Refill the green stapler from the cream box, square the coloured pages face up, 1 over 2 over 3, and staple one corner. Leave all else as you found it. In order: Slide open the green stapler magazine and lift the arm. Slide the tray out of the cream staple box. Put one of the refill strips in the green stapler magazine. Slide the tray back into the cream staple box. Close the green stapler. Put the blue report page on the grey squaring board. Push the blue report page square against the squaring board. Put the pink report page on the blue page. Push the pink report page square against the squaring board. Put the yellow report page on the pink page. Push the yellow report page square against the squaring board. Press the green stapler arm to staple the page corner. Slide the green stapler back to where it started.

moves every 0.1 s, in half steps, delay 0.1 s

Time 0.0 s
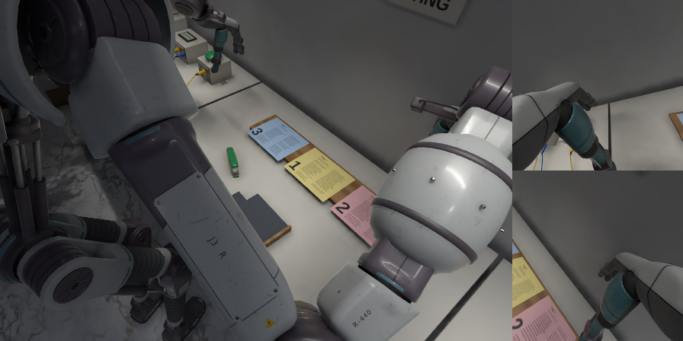C548 R594622368500600500551500586119t521486652i530630654m506630655e513616272 L473627490500600500450500414119t522514652i530370654m506370654e355589512

hold
R500492500 L502490500e500534482
R500472502502500500500e502476498 L502470502502500498500e504576449
R500456502e502460496 L502454502e507592423
R500454500e502454496 L498454500e512582408
R500470498e500460496 L498470498e517580401
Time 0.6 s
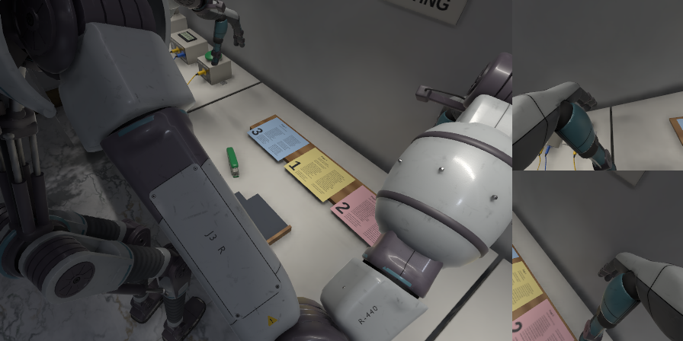C548 R594614369501600501551499586119t521486652i530630654m506630655e514609272 L474618490501600501449501414119t522514652i530370654m506370654e357604499

R500492498498500500500e497476494 L498500496500500502500e521590403
R500506498 L498516498e518574432
L498512498500500502500e511538469
R500498502500500500500 L500498502
hold
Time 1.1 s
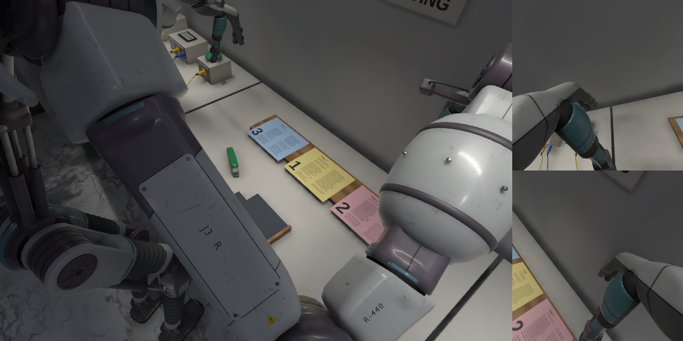C548 R594613369500600500551500586119t521486652i530630654m506630655e513606271 L474618490500600500449500414119t522514652i530370654m506370654e360617485

hold
B497499498
B489496493
B478493486
L499496492 B466490479
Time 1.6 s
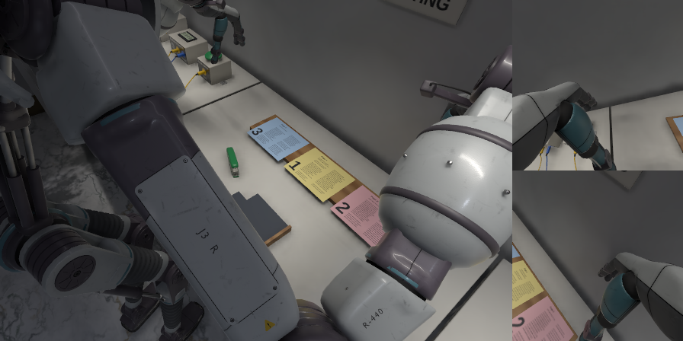C548 R593614362500600499553501585119t521486652i530630654m506630655e511606264 L475619485500600499448500415119t522514652i530370654m506370654e361617481

B457488473
R497496490 B449486467
B442484463
B437482461
B435482459
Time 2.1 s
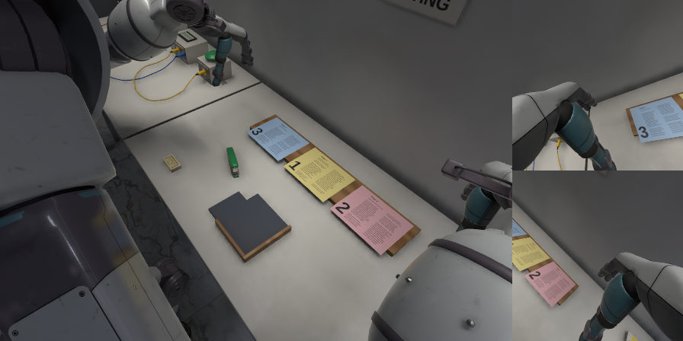C548 R584613310500600499562500578119t521486652i530630654m506630655e490606224 L481619447500600500438500422119t522514652i530370654m506370654e368617457

B433482458
B434482458
B436482459
B441484462
B446485466
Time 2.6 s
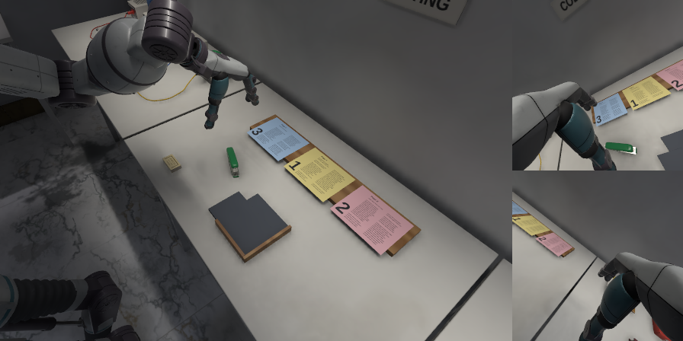C548 R563613248500600500573500568119t521486652i530630654m506630655e458607178 L482618399500600500427500432119t522514652i530370654m506370654e372617427

B454487471
B463489476
B473492482
B483495489
hold
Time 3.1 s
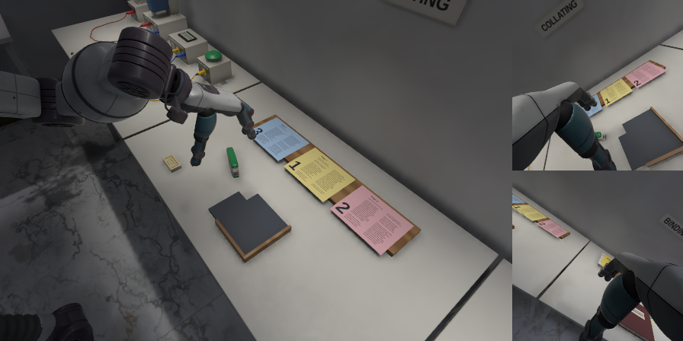C548 R548613217500600500579500562119t521486652i530630654m506630655e438607156 L480618373500600501422501438119t522514652i530370654m506370654e372617411

hold
hold
hold
hold
hold
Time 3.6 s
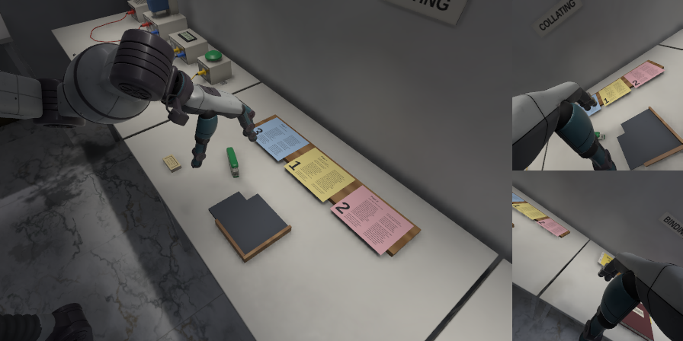C548 R549613218500600500579500562119t521486652i530630654m506630655e438606156 L480619374500600500422500438119t522514652i530370654m506370654e372617411

hold
hold
hold
Li499500500m500502500
Li497500500m500524498
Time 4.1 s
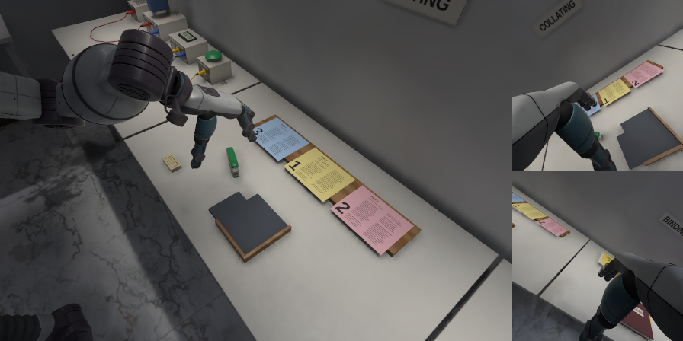C548 R549613218500600500579500562119t521486652i530630654m506630655e438606156 L480618374500600500422500438119t522514652i530370654m506370654e372617411

Li495500500m500553482
Li494500499m502565454
Li495500499m503547449
Lm502520465
hold
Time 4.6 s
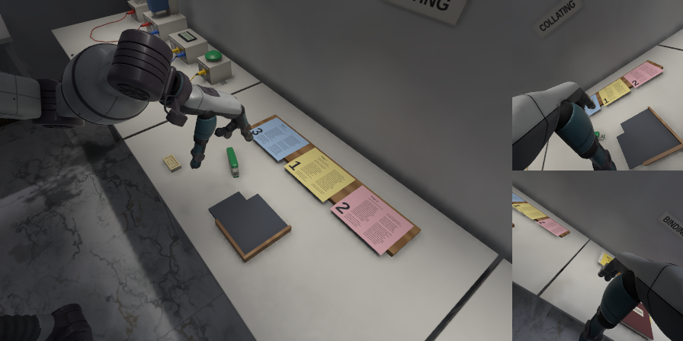C548 R549613218500600500579500562119t521486652i530630654m506630655e438606156 L480618374500600500422500438083t522514652i522375654m508445602e372617411

Lm500502492
Lm500500494
hold
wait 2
Ri499500500m500494500
Ri496500500m500465495
